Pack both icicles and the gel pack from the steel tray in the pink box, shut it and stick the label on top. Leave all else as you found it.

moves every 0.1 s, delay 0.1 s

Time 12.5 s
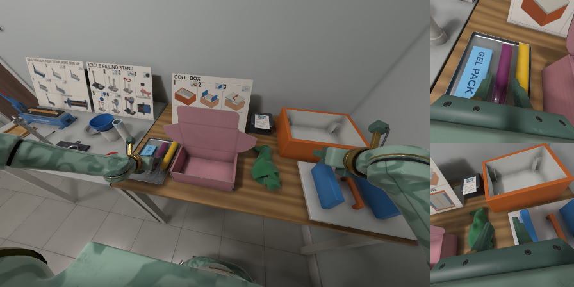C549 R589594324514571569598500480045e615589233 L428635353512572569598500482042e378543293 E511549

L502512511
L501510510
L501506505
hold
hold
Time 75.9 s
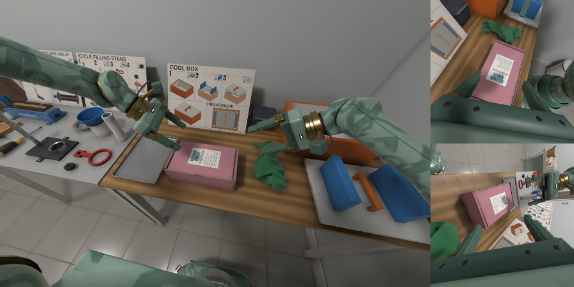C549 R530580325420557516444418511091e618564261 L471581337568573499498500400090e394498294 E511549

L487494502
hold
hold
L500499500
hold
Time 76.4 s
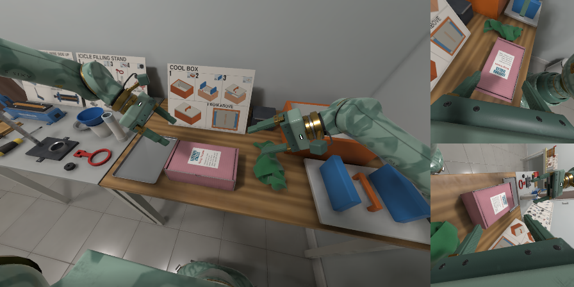C549 R530580325420557516444418511091e618564261 L465578338568573499498500400090e391497291 E511549

hold
hold
hold
hold
hold
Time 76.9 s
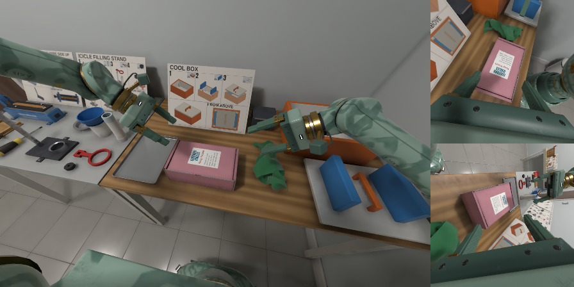C549 R530580325420557516444418511091e618564261 L465578338568573499498500400090e391497291 E511549

hold
hold
hold
hold
hold
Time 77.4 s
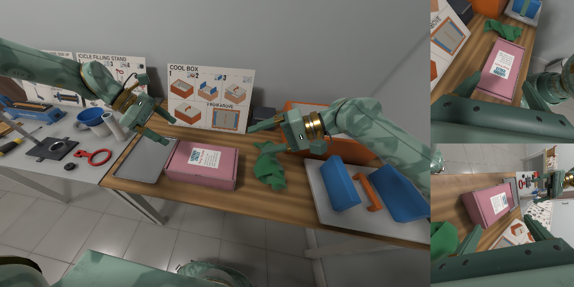C549 R530580325420557516444418511091e618564261 L465578338568573499498500400090e392497291 E511549

done
